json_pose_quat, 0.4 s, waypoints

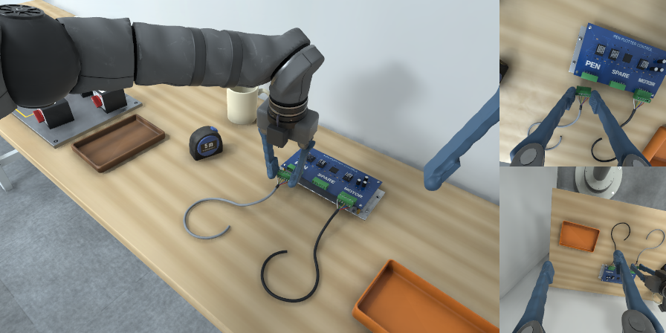R 557 -161 1084, 0 0 -100, -20 98 0, 124. L 699 133 845, 11 -1 -99, 0 -100 1, 29. Camera 216 -58 1325, 65 36 -67, 52 -86 4
{"right": {"position": [0.557, -0.161, 1.084], "rotation": [0.000, -0.102, 0.995, 0.000], "gripper": 0.124}, "left": {"position": [0.699, 0.133, 0.845], "rotation": [0.005, 0.998, -0.002, 0.056], "gripper": 0.029}}

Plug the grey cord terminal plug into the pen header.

{"left": {"position": [0.710, 0.131, 0.842], "rotation": [0.012, 0.996, -0.069, 0.057], "gripper": 0.001}}
